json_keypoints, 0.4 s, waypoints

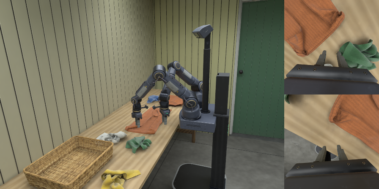R 271 206 905, 4 -6 -100, 63 -77 7, 36. L 465 324 901, 2 -2 -100, -69 73 -3, 36. Base. Camera -236 1719 1612, 40 -87 -28, -91 -41 -5
{"right": {"points": [266.8, 213.2, 1024.7, 254.0, 227.5, 903.0, 289.0, 184.4, 907.0]}, "left": {"points": [462.6, 326.5, 1021.4, 445.6, 343.9, 900.6, 483.9, 303.4, 902.3]}, "base": [0.0, 0.0, 0.000]}

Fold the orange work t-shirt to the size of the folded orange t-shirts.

{"right": {"points": [334.1, 79.5, 1055.3, 313.8, 89.2, 934.2, 362.3, 61.9, 936.7]}, "left": {"points": [452.0, 298.3, 1047.9, 429.2, 310.0, 927.4, 478.7, 284.4, 928.4]}, "base": [0.0, -0.1, 0.001]}
